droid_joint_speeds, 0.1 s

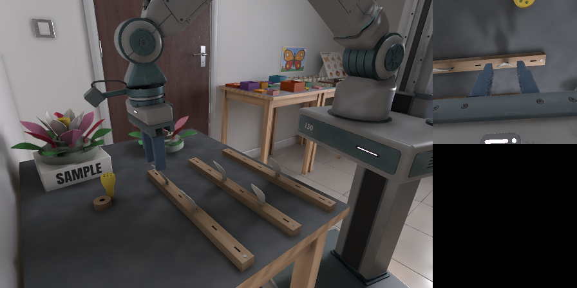R joints -2 49 2 83 -4 52 -10, 644 27 861, -6 -2 -100, 27 -96 1, 36. Torso joints 513. Base. Camera 699 497 1080, -35 -86 -37, -93 36 2

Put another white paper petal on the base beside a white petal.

[-0.01, 0.07, -0.01, 0.03, 0.00, -0.10, 0.01, 0.67, 0.000, 0.000, 0.000, 0.00]
